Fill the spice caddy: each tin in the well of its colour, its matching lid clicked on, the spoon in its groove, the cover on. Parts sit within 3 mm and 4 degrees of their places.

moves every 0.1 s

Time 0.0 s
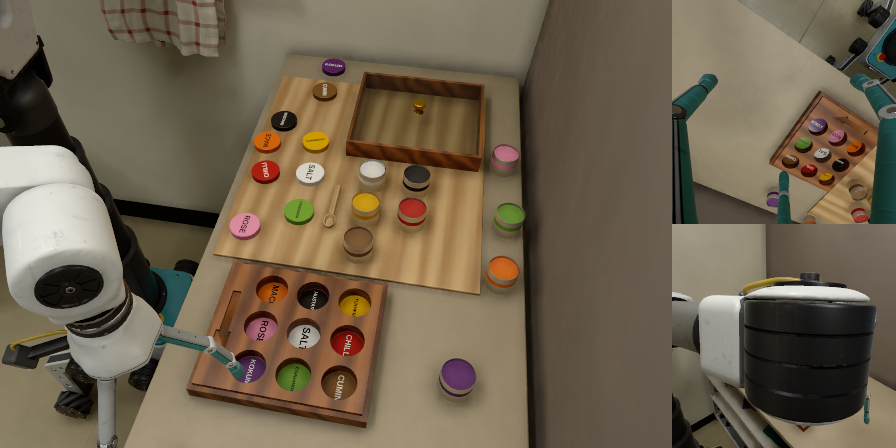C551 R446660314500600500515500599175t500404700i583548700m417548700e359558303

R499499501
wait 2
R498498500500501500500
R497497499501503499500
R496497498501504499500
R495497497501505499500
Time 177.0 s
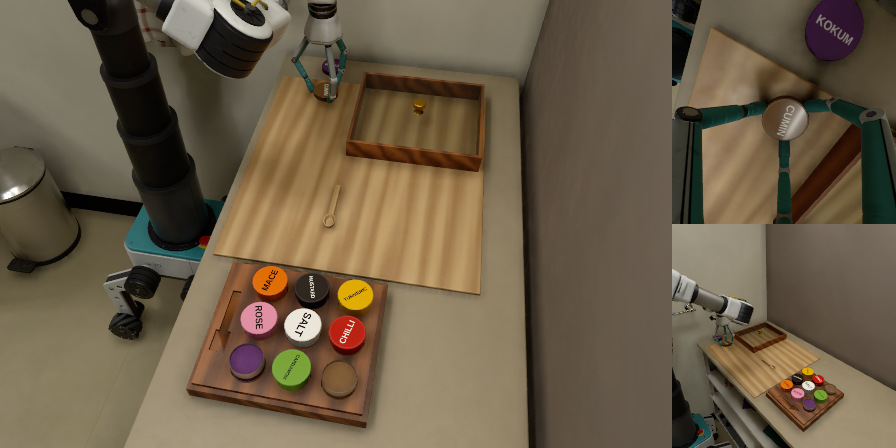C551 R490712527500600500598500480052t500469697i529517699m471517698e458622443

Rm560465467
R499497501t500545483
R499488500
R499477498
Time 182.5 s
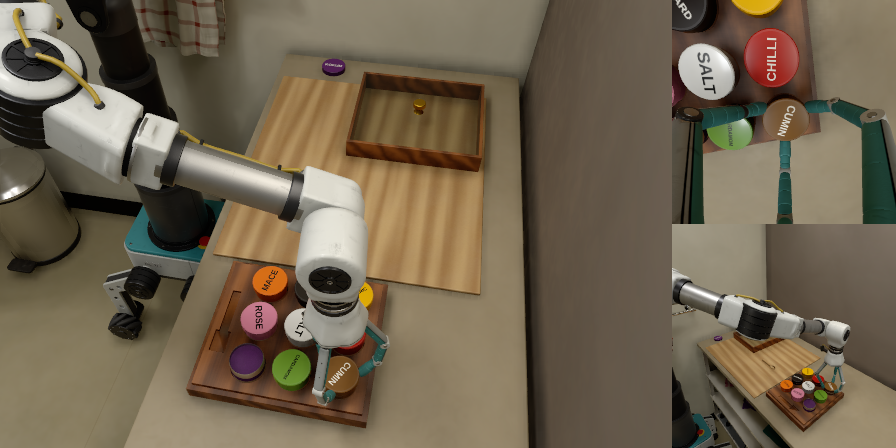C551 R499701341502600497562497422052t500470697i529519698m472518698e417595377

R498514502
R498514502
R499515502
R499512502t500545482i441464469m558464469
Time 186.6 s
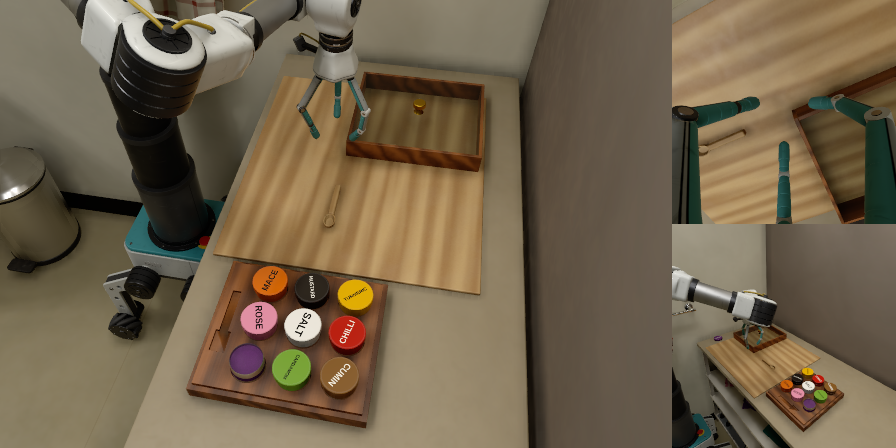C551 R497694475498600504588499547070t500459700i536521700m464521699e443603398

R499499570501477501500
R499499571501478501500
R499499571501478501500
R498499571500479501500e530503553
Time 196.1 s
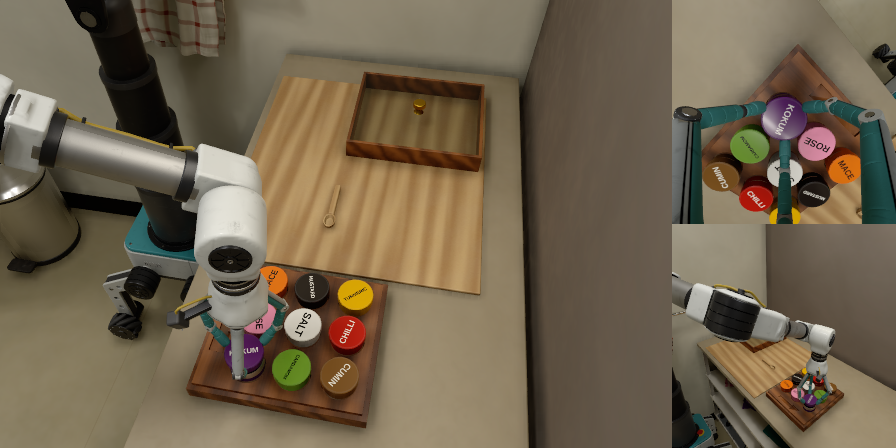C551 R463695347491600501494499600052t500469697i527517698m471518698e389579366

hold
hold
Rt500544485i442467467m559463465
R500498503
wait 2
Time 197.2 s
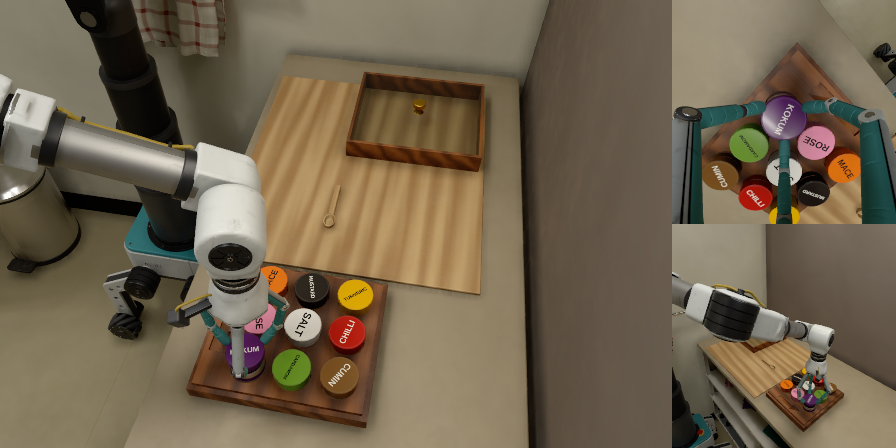C551 R463695348492600500494499600052t500468697i527517698m471517698e389579366

R497510503
R498514503
R499516502
R500516501
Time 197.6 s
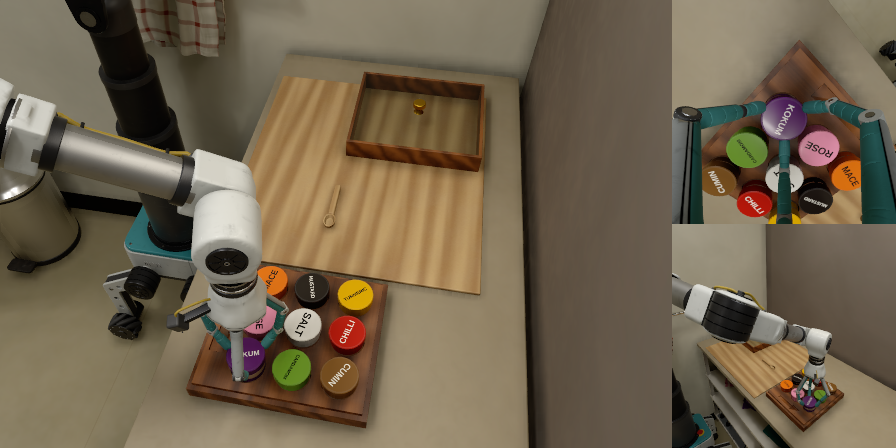C551 R463699348494600499494501600052t500468697i527517698m471517698e389580366

R499518502
R498521502t500547482i443465469m559465469
R499516501
R498511501
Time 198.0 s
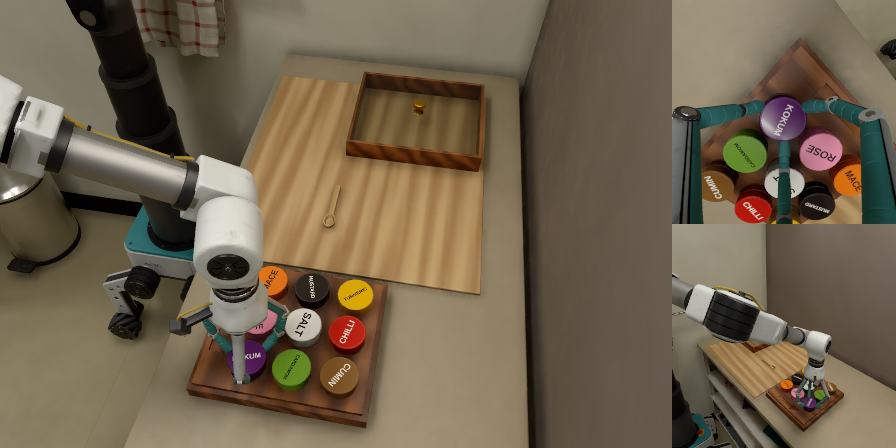C551 R464702348494600500494500600052t500467698i527515697m472517697e391582367

R498504501
R498496502t500538488i455475481m545473481
R498495502t500513497i484491496m516490496
R498495502t500499500i500500501m500499500
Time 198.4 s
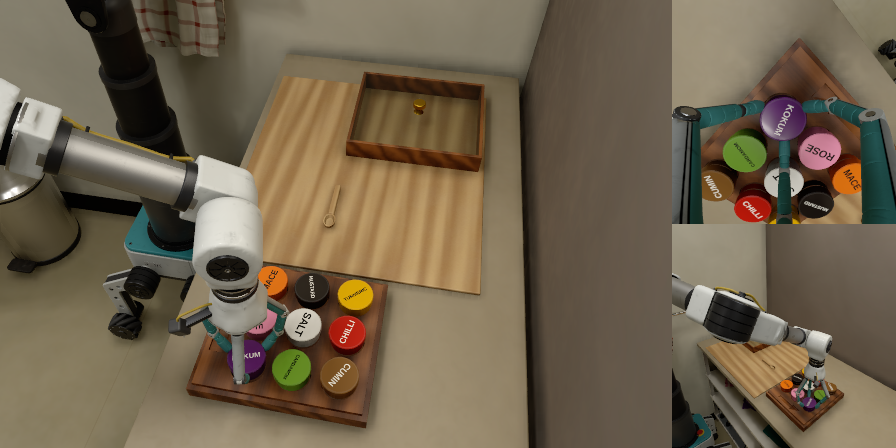C551 R463701348494600500494499600054t500466698i528516698m471518698e390581367

Rt500498500i501500500m499500500
Rt500498500i501500500m499500500
Rt500498500i501500500m499501500
Rt500498500i502500500m499501500
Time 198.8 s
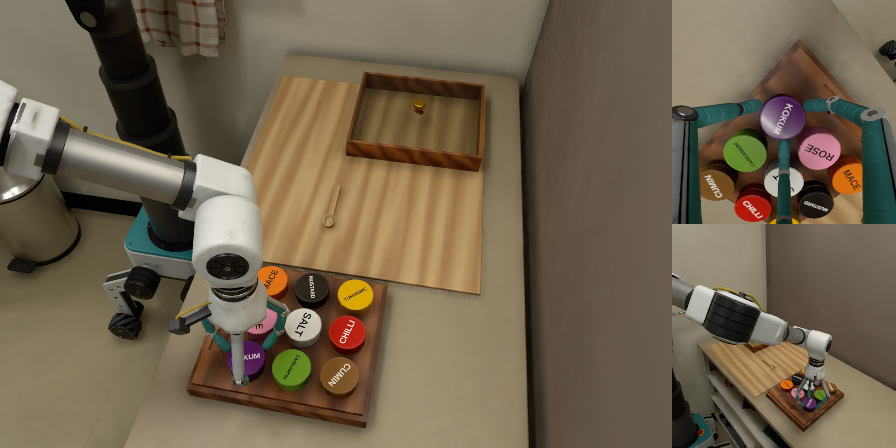C551 R463701348494600500494500600059t500463698i530517698m469519698e389581367

hold
R499496502i503502500m498501500
R501487506500502500500t500499501i503503501m497501501
R504479513500505500500t500498502i503503501
R510479528500512499500
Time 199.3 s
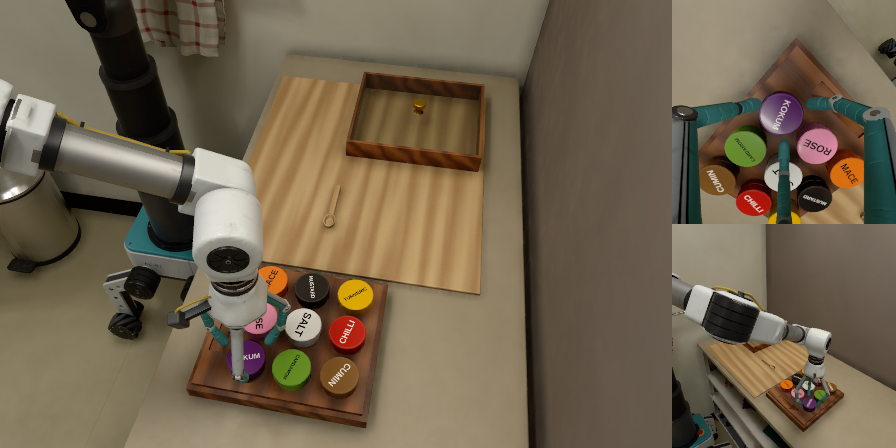C551 R464698349494600500496500600065t500461699i534519699m466520699e388580366

R514487541500518499500
R517494548500522499500
R518497548500524500500t500503500i498499500m502499500
R517498546500524499500t500509500i493496500m507496500e516501502
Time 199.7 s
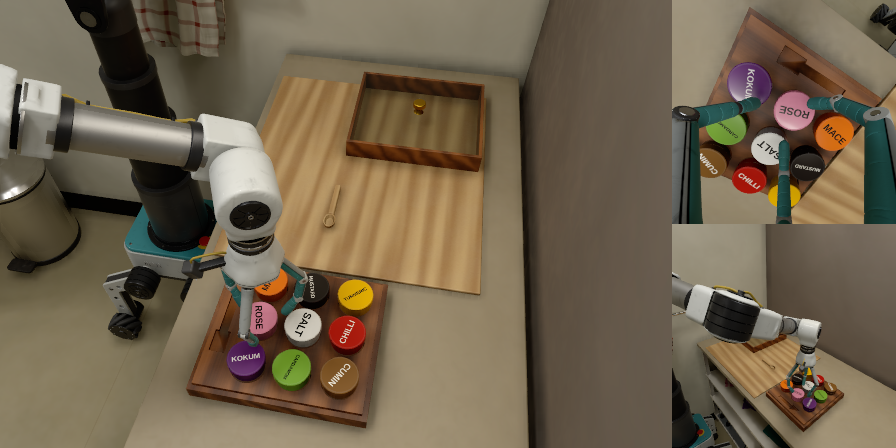C551 R468695362495600501516500599067t500460700i534520699m466520699e390580367

R516498543500524499500t500512500i490494500m510494500
R514499541500524499500t500512500i490494500m510494500
R514499540500524499500t500505500i496498500m504498500
R513499538500524499500t500504500i496498500m504498500
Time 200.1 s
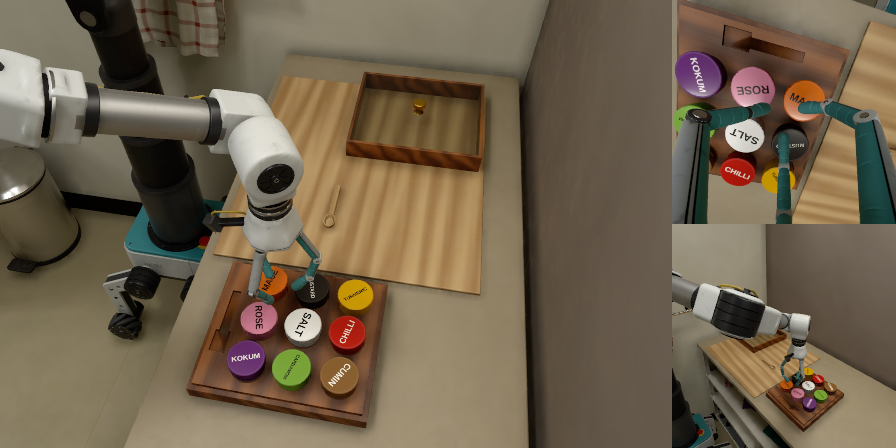C551 R475695378496600502547500589040t500474700i523513699m477514699e395581367

R513499538500524499500t500506499i494496499m506496499
R513498537500524499500t500521493i475486491m525486491
R513499537499524499500t500501500i499499500m501499500
R513499537499524499500t500493502
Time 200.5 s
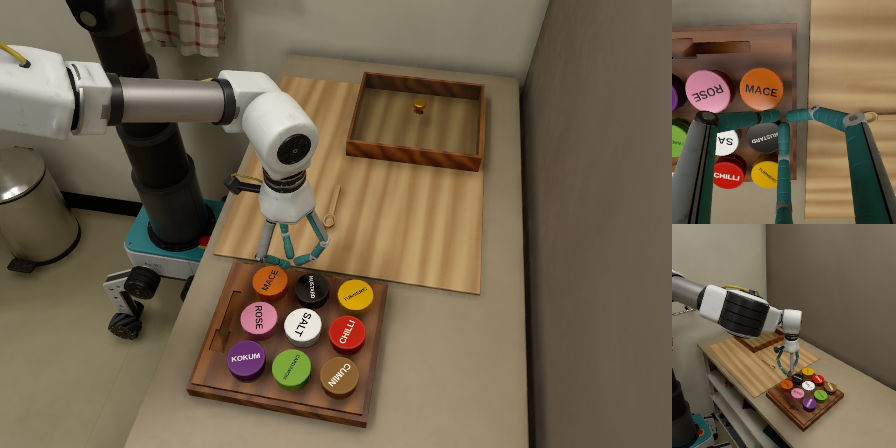C551 R480694390498600502570500572006t500488696i507504695m492504695e400583369

R513499537499524499500i513507505
R513498537500524499500
R513498537500524499500e519504506
R513499537500524500500
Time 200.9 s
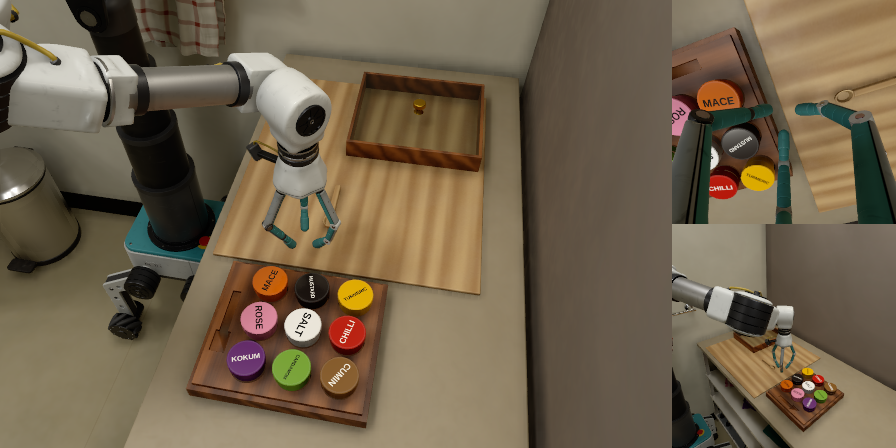C551 R485694403499600502587500549033t500477699i520511700m480511699e406585371

R514500538500524500500
R514500539499524500500
R514501541499524499500
R515503543499524499500
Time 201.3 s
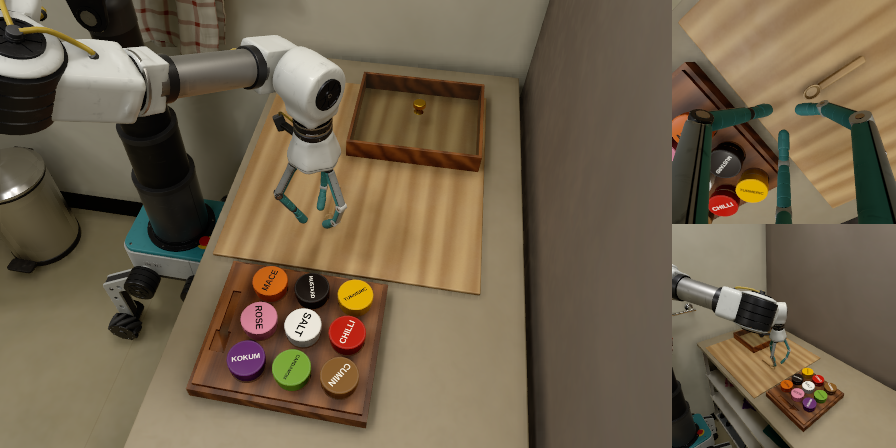C551 R490695416500600501597500522033t500477699i520511700m480511699e415588374

R516505544499524500500
R516510544499523500500e530514518
R516514542500521500500e529514519
R511520532500518499500
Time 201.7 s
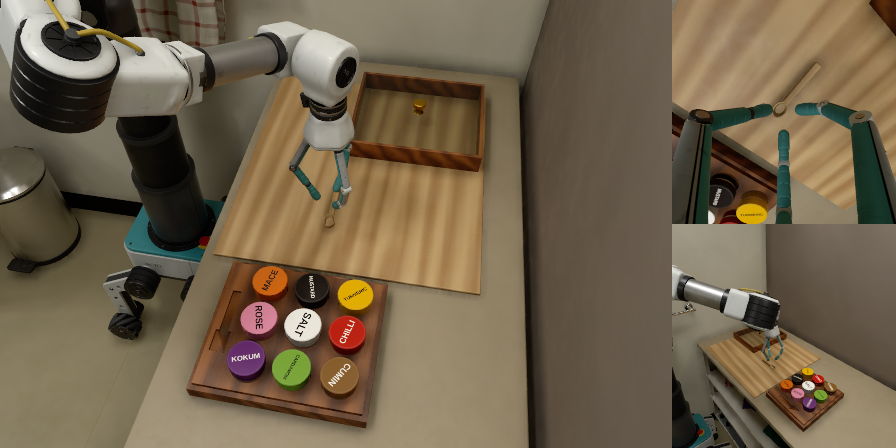C551 R495698430500600500600500495033t500477699i520511700m480511699e426593381

R507522520500514499500
R502518510500509500500
hold
hold
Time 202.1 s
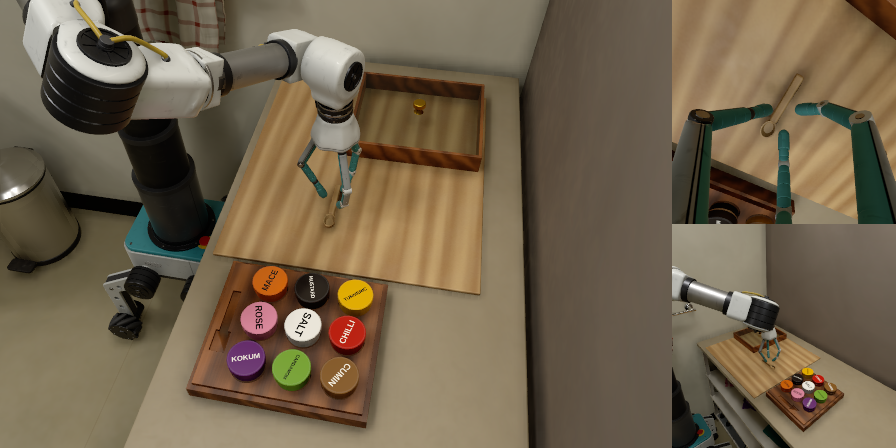C551 R497705435500600500598500482033t500477699i520511700m480511699e429598384

hold
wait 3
R499499500
hold
hold
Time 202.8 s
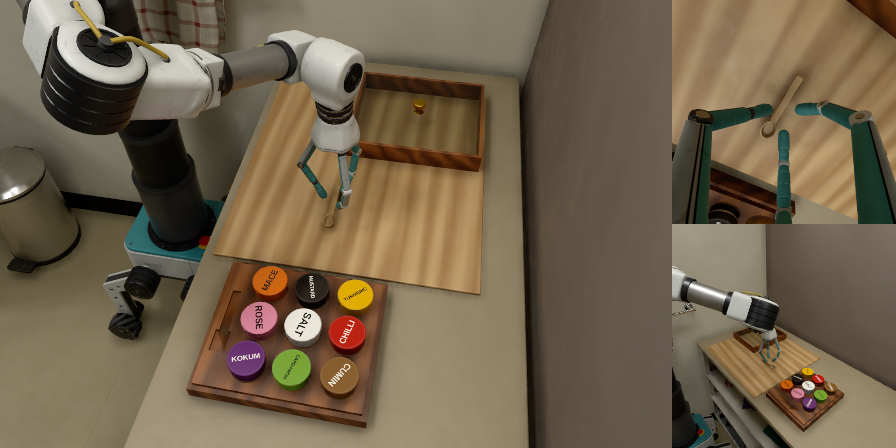C551 R497705435500600500598500482033t500477699i520511700m480511699e429598384

hold
R499506501
R499513500
R499518500
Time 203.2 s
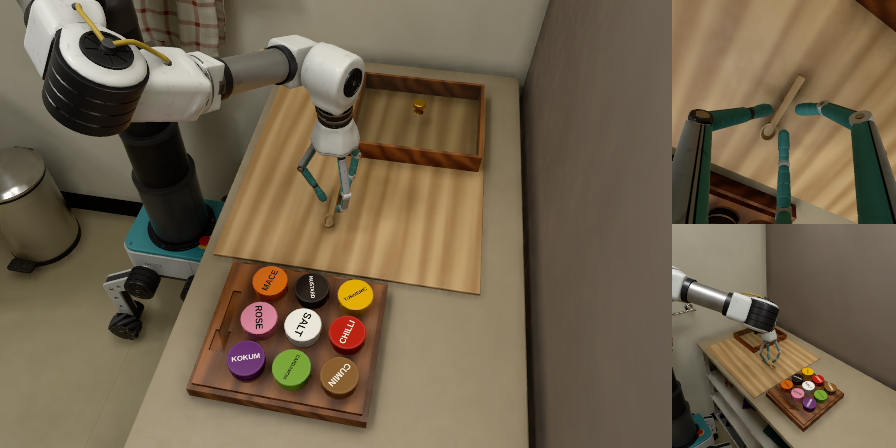C551 R497708435500600500598500482033t500477699i520511700m480511699e429599385

R499516501
R499511502
hold
R499500501
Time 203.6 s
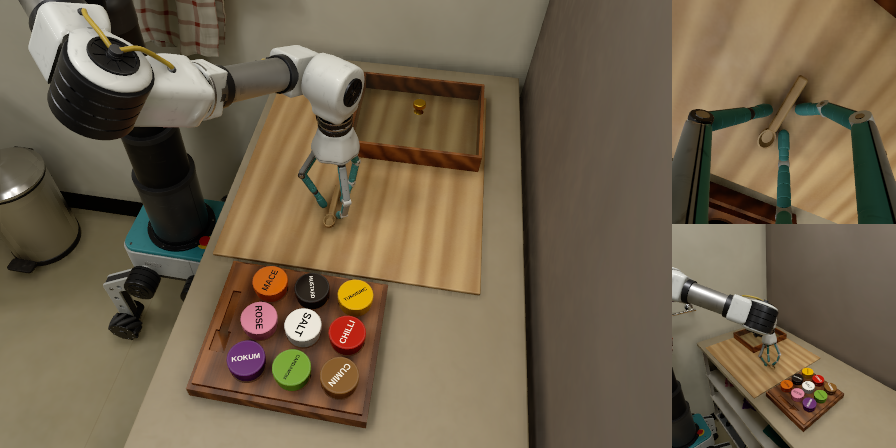C551 R497712435500600500598500482033t500477699i520511700m480511699e430601386

Rt500503500i497499500m502499500
Rt500508500i492496500m506497500
R499499501t500504499i494497498m505498499
Rt500519493i476486490m524486491
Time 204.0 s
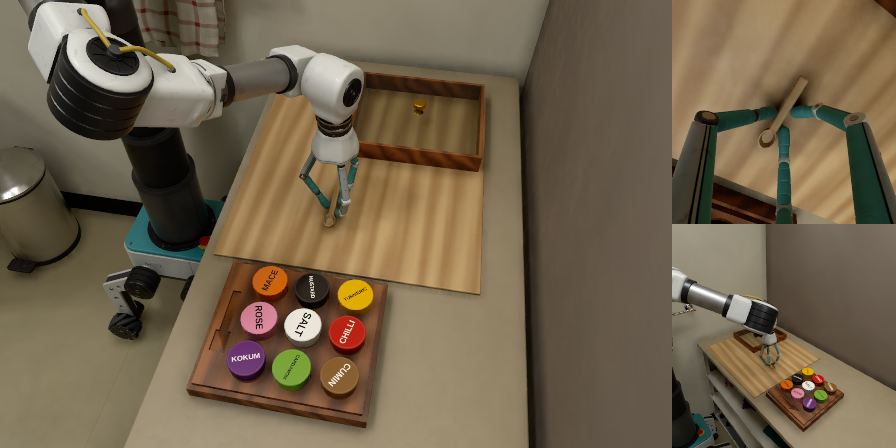C551 R497712435500600500598500482019t500483699i513508698m486508698e430601386

Rt500503500i498498500m502499500
Rt500496502i506502503m499500503
Rt500510496i491492496m509492496
Rt500530487i465478480m535478480
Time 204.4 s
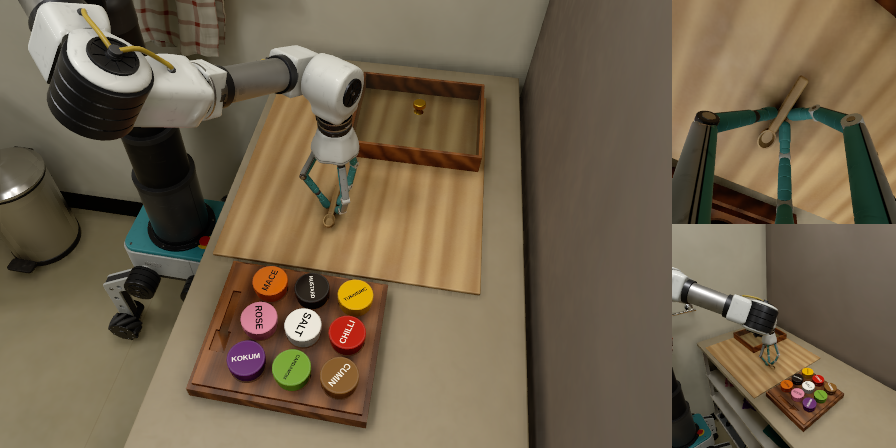C551 R497712435500600500598500482007t500485698i505505697m495505697e429601386

Rt500547475i447468461m552469461
Ri452470464m547470464
Rt500544477
hold
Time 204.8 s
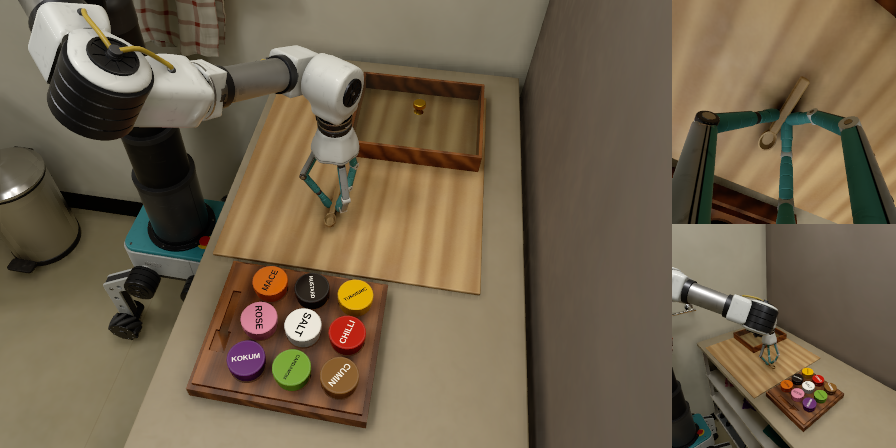C551 R497712435500600500598500482004t500488696i503506696m497506696e430601386

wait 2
R499497501
R499489500
R498478499
R493467491
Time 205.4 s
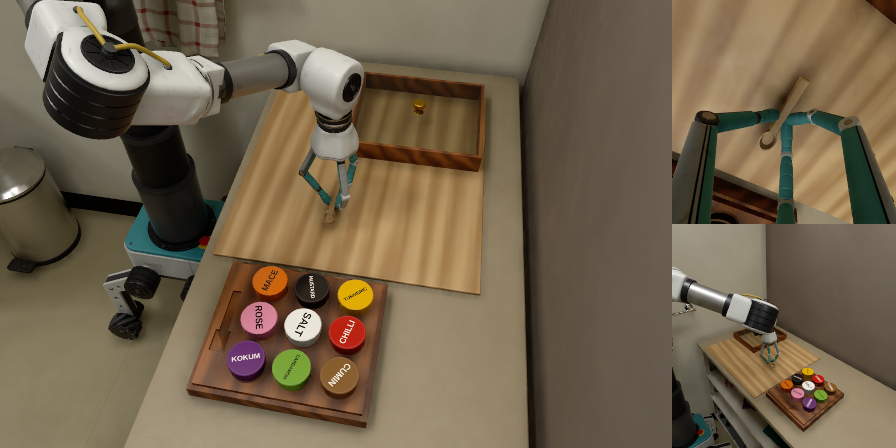C551 R497708434500600500598500482004t500488696i503506696m497506696e429600385

R486462482e480478481
R477464468e468475475
R470471458e459475473
R465480450
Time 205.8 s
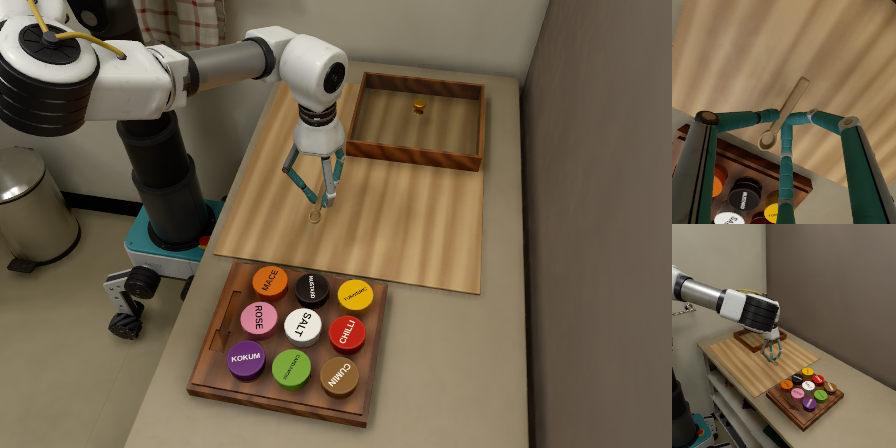C551 R489696423500600500598500482004t500488696i503506696m497506696e419592377

R464487447
R463493446
R463496446
R462498445
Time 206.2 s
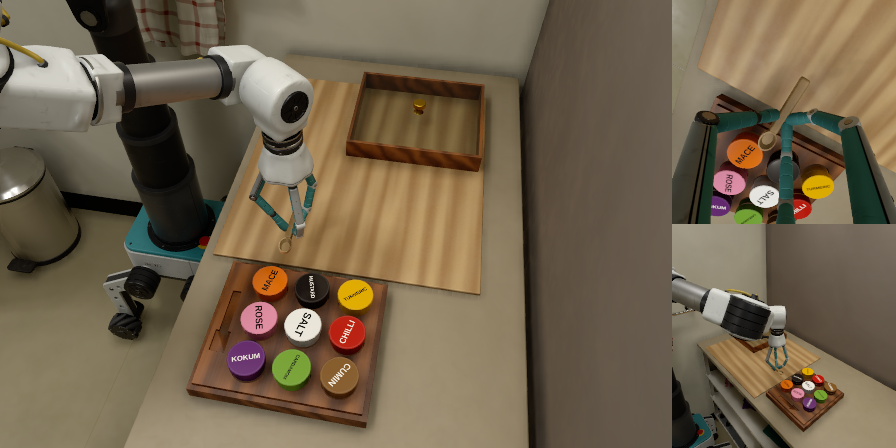C551 R479694406500600500598500482004t500488696i503506696m497506696e402586370

R462498445499500500500
R462499445
R463499446
R463499447
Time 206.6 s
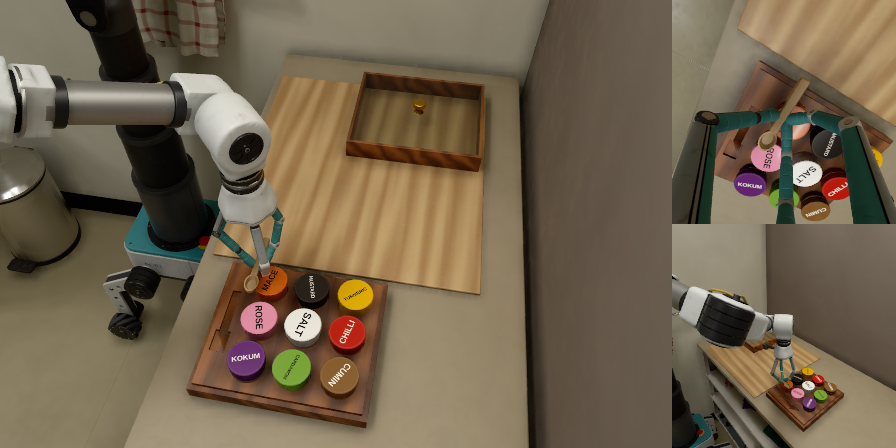C551 R464694384500600500598500482004t500488696i503506696m497506696e385581366

R465499449
R469502455
R475507465
R485515479
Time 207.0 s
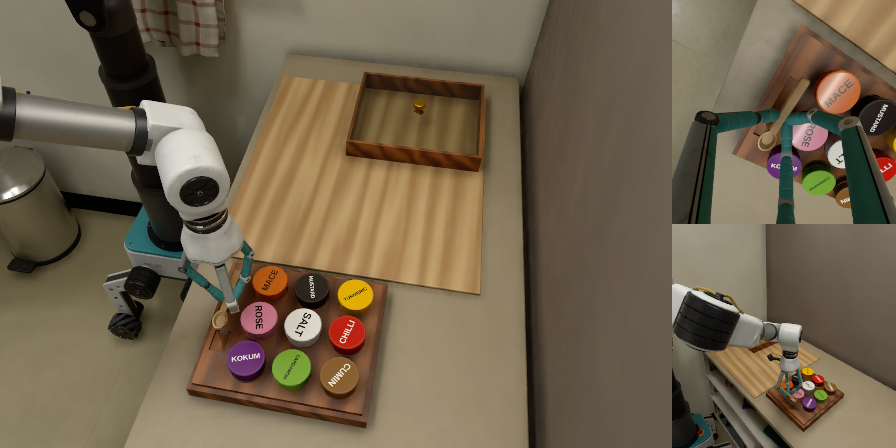C551 R454696369500600500598500482004t500488696i503506696m497506696e375578366

R493521490
R498517499
hold
R499501502
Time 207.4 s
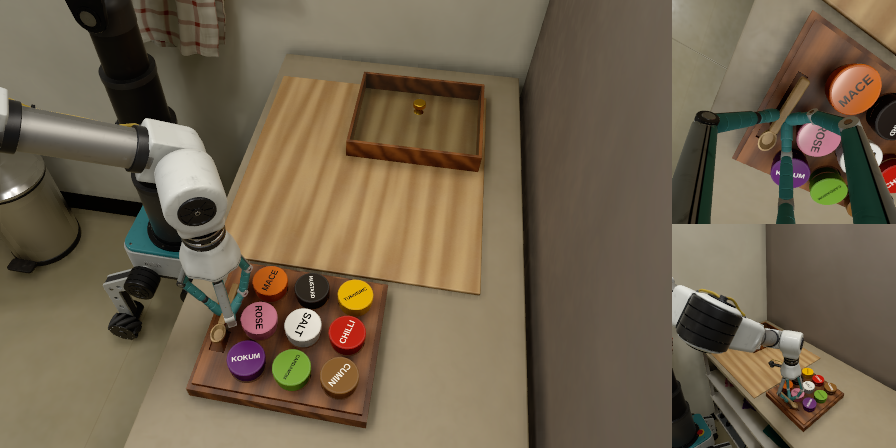C551 R454701368500600500598500482004t500488696i503506696m497506696e375579366

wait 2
R499499501
hold
R498501501502500499500
R498504500505499499500
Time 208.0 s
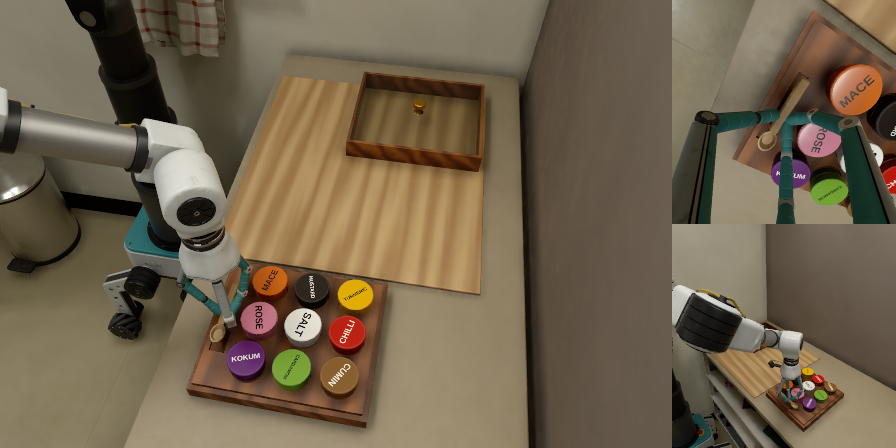C551 R453702368500600500598500482004t500488696i503506696m497506696e375579366

R498508499506499498500
R499510500
R499509501
R499505502
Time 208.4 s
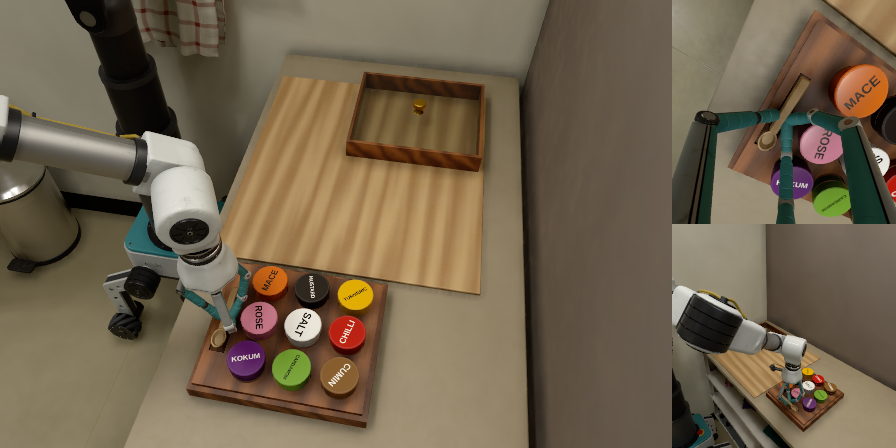C551 R453705367502600506599499483004t500488696i503506696m497506696e376580366

R499502502t500523491i474483486m526483486
Rt500499500i500500501m500500501
R499499501i501500500m499500500
Rt500499500i501500500m499500500
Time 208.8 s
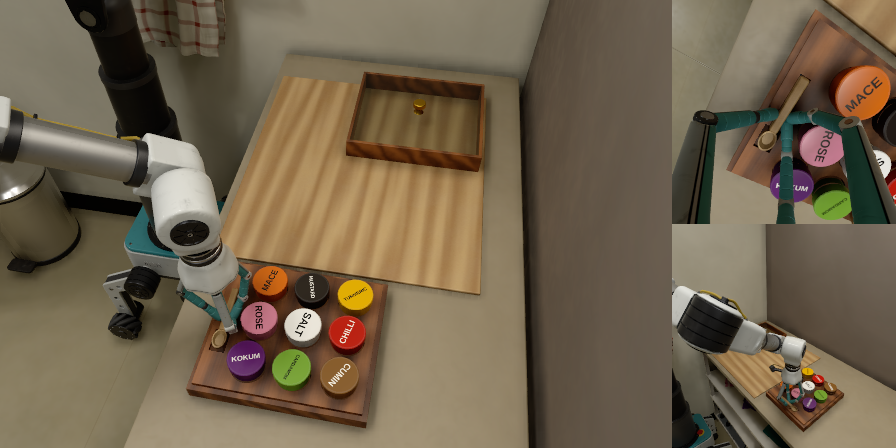C551 R453706368502600505599499483008t500485697i505507697m496507697e376580366

Rt500499500i500500499m498501500
Rt500499500i501501500m498501500
Rt500498500
hold
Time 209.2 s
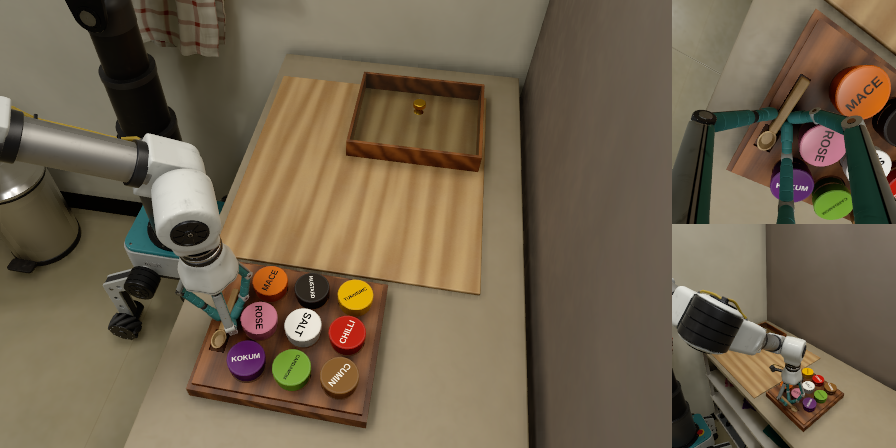C551 R453706368502600505599499483011t500484697i506508697m494508697e376580366

Ri500500499m498500500
Rt500499500
hold
Rm499501500
Rt500499500
hold
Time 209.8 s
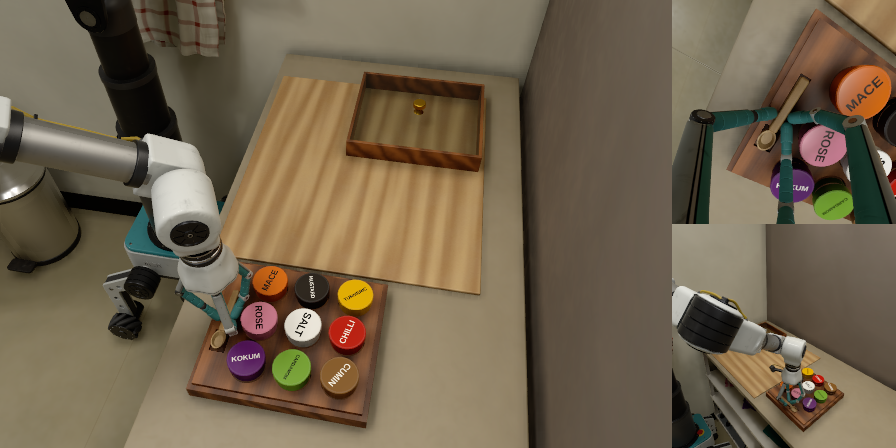C551 R453706368502600505599499483012t500484696i506508696m493508696e376580366

hold
R499484501t500490502i511505502m487505502
R500469503t500484503i515505503m481507503
R507456512t500489502i514504502m486505502
R515454524t500498501i507502501m495501501
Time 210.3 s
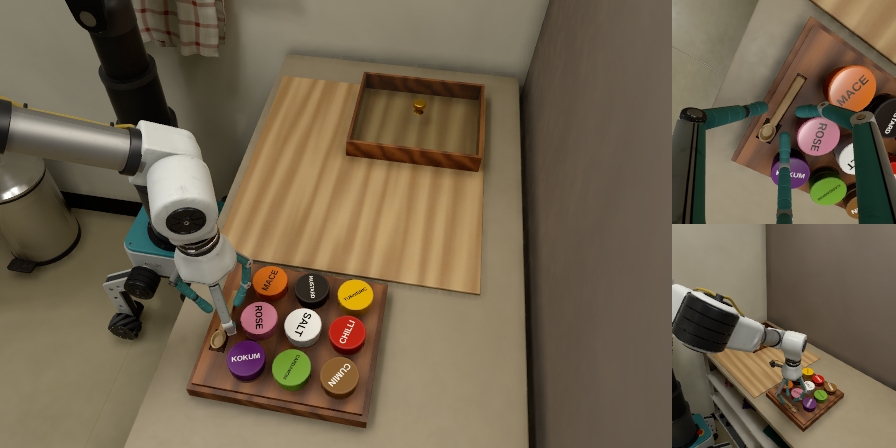C551 R454698368502600505599499483042t500469699i520513699m476514699e373577366

R525462539t500504501i503501501
R533473548499500501500i502500501e525504499
R537484554e536508500
R538491556e543510502
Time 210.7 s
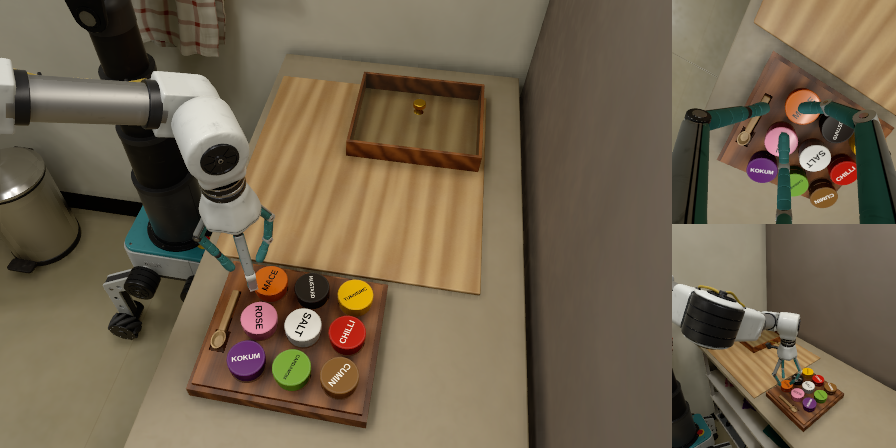C551 R462688380502600505599499483041t500473700i523514700m476514699e380578366

R538495557e546512504
R537497557e547512506
R538498557499500500500
R538498557
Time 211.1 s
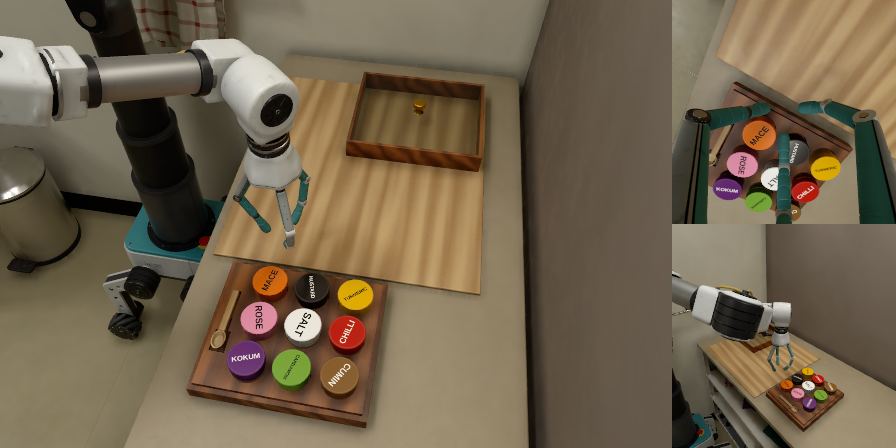C551 R477687402501600504599500483041t500473700i524513700m477514699e396582368

R539499558
R538499557
R538499557499500500500e552511521
R538499557e553510525
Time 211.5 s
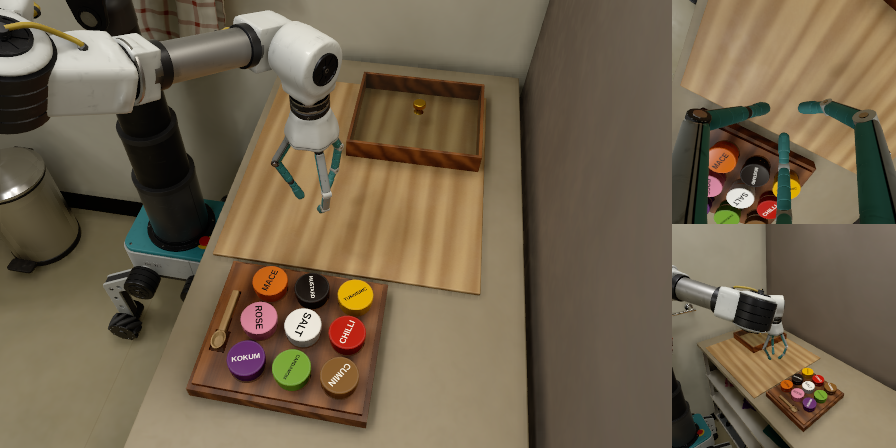C551 R490687421501600503599500483041t500473700i524513700m477514699e415587374

R538498557e552510528
R538499557e550511531
R537499557499500499500e549509534
R538499557
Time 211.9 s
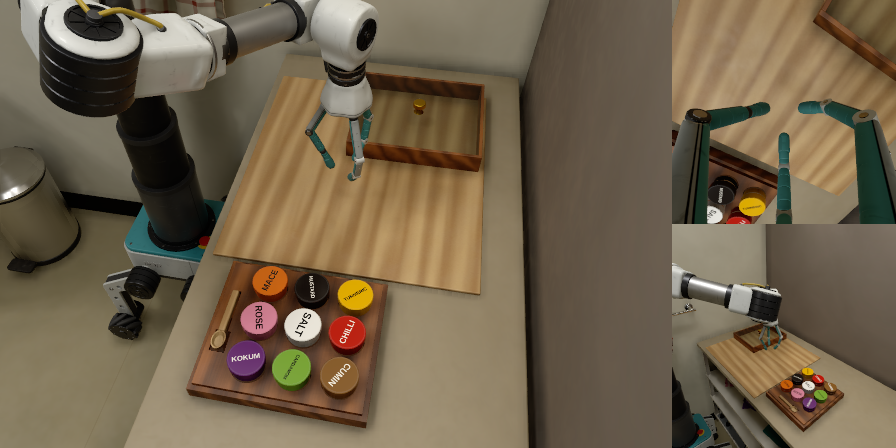C551 R504687440500600502599500483041t500473700i524513700m477514699e433590385

R538499557
R538498557499500500500
R538498557
R538498557e541503550
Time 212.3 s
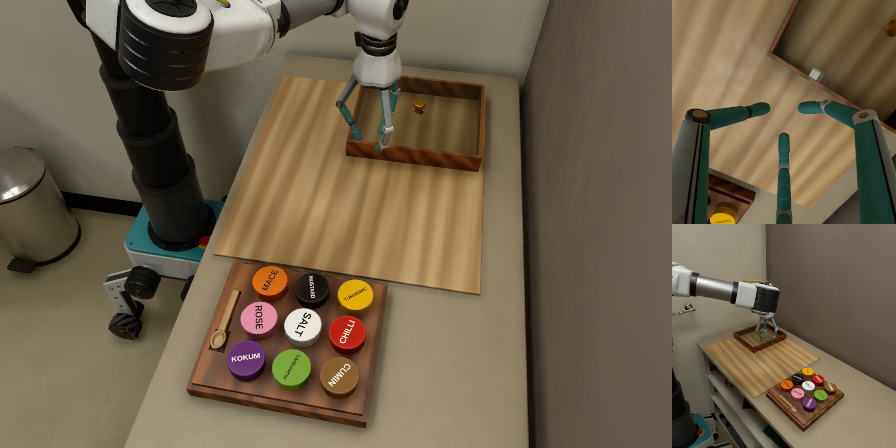C551 R517687460500600501599500483041t500473700i524513700m477514699e450593401

R538499557
R537499557
R537500556
R536501554499500499500
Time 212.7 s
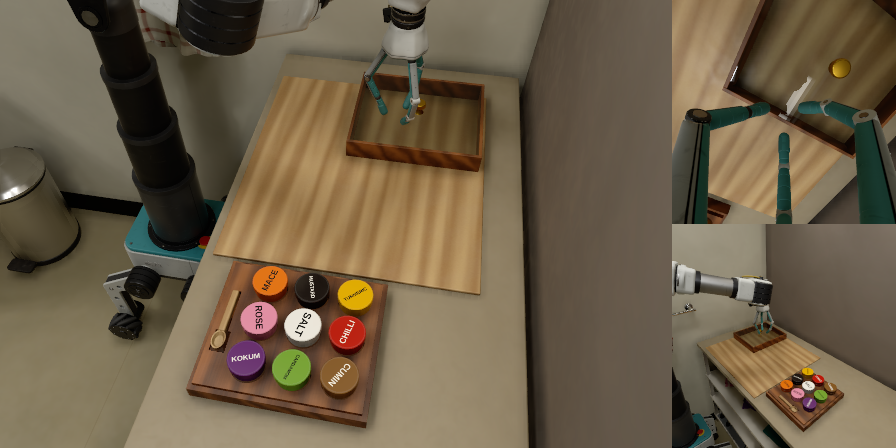C551 R531687479500600501599500483041t500473700i524513700m477514699e462595420

R533502550
R528503544e519502557
R521507534
R514511523
